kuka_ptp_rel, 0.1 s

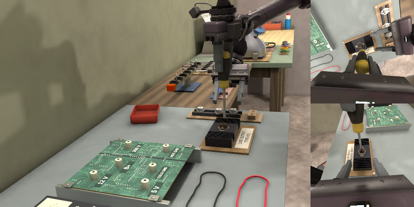R joints 31 67 -57 104 -43 19 -147, 429 -155 89, 11 78 -61, 99 -14 0, 60. L joints 108 -5 -109 84 -71 19 145, 437 -90 205, 0 0 -100, -57 -82 0, 31. Torso joints 730. Base. Camera 421 832 397, 21 -93 -30, -98 -20 -8

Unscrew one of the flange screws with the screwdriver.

R: PTP_REL {A1 -0.03, A2 -0.09, A3 -0.06, A4 -0.14, A5 0.03, A6 0.00, A7 -0.11}
L: PTP_REL {A1 1.32, A2 -0.56, A3 -1.49, A4 0.26, A5 1.73, A6 1.43, A7 -9.26}
L: GRIP(0.3)
SET_torso({t1 0.8})
